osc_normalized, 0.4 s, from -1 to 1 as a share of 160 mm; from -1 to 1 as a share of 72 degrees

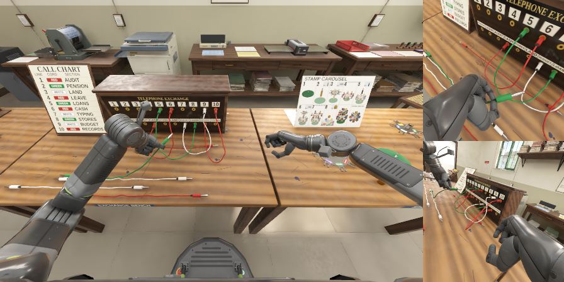R 452 -239 153, 2 53 -85, 77 54 35, 7, tips 17 31 107, 18 63 108, 7 43 74, -10 40 66, -21 39 59. L 467 209 153, 21 -54 -82, -47 -79 40, 0, tips 17 -37 106, 19 -52 108, 7 -44 63, -10 -43 56, -22 -42 51. Base. Head 0 46. Camera 83 0 610, 68 0 -73, 0 -100 0

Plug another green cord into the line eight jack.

[0.003, -0.004, -0.002, 0.000, 0.000, 0.000, 0.86, 0.000, 0.000, 0.000, 0.000, 0.000, 0.000, 0.000, 0.000, 0.000, 0.000, 0.000, 0.000, 0.000, 0.000, 0.000, 0.189, -0.483, 0.160, -0.058, 0.144, 0.331, 1.00, 0.000, 0.000, 0.000, 0.000, 0.000, 0.000, 0.000, 0.000, 0.000, 0.000, 0.000, 0.000, 0.000, 0.000, 0.000, 0.000, 0.000, 0.000, 0.000, 0.000]
